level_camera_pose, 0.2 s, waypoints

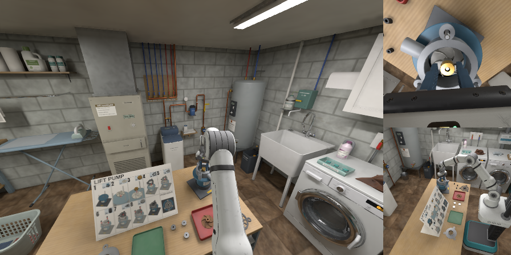R 86 615 716, 0 100 1, -92 -1 39, 34. Base. Camera 780, 0 39 92, 100 0 0
R521654429500600501408499539034 B500500500

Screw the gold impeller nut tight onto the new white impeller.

R521654429500600500402499519000
